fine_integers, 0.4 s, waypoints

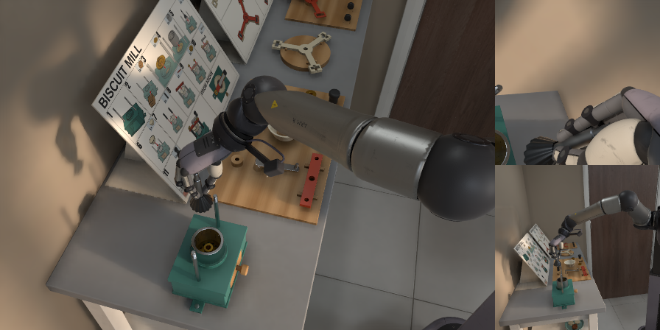R 493 -471 226, 8 -3 -100, 95 -31 9, 4, tips 13 29 104, 20 45 106, 6 46 105, -8 36 47. Base. Camera 668 -31 893, -32 -52 -79, -85 53 -1
49285,-47093,22606,24778,18041,726,367,1346,2925,10421,1968,4460,10581,593,4645,10526,-826,3555,4737,0,0,0

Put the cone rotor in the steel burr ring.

50339,-44107,16926,23216,20178,846,0,1449,4261,9964,1799,3780,10326,501,4014,10212,-822,3486,4758,-3,3,0
